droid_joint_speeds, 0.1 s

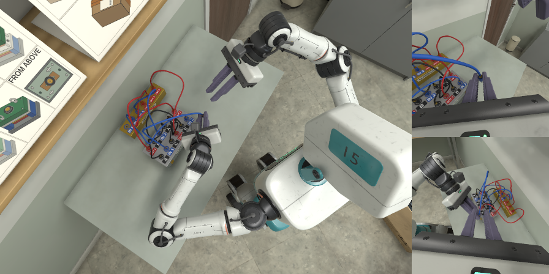R joints 120 2 -66 57 -64 89 -13, 448 134 429, 8 61 -79, 99 -13 0, 22. L joints 77 68 -42 132 -92 76 49, 450 173 262, 61 -45 -65, -38 -89 26, 13. Torso joints 325. Base. Camera 215 316 1085, 19 -12 -97, -56 -83 0

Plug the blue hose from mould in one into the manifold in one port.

[0.01, -0.16, 0.02, -0.15, 0.02, 0.02, -0.12, 0.83, -0.03, 0.18, 0.06, 0.10, 0.03, -0.02, 0.08, 1.00, 0.000, 0.000, 0.000, -0.09]
